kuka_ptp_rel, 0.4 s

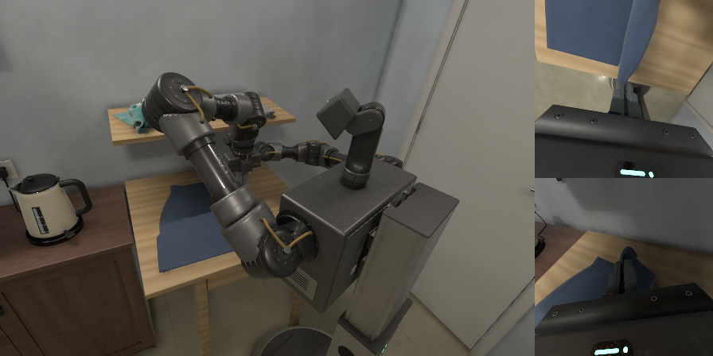R joints 71 21 -76 86 -26 -48 -87, 754 -53 940, 85 28 -44, 31 -95 0, 4. L joints 133 12 -103 119 -65 35 4, 397 67 1072, 0 1 -100, -28 -96 -1, 3. Torso joints 669. Base. Camera -213 588 1623, 58 -61 -54, -69 -72 7

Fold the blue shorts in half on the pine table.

R: PTP_REL {A1 -0.69, A2 3.57, A3 0.37, A4 3.47, A5 -0.16, A6 -2.23, A7 1.15}
R: GRIP(2.0)
L: PTP_REL {A1 -0.24, A2 -2.43, A3 0.43, A4 -1.99, A5 0.17, A6 0.21, A7 -1.81}
L: GRIP(2.0)
SET_base({forward 2.9, left 0.0, turn_left 1.85})
